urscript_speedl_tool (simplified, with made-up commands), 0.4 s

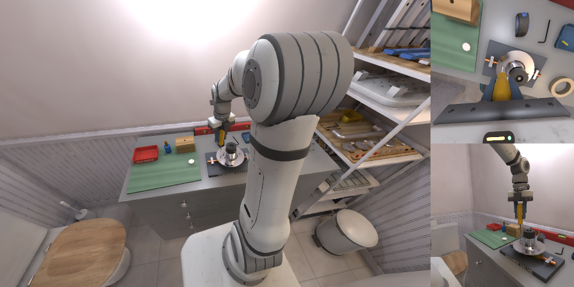R 27 466 507, 0 100 0, 86 0 52, 27. Base. Camera 664, 0 70 71, 100 0 0

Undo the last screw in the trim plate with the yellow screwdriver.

speedl(in_tool([0.000, 0.002, 0.009, 0.00, 0.00, 1.25]), a=5)
rq_move(255)
set_base([0.000, 0.000, 0.000])
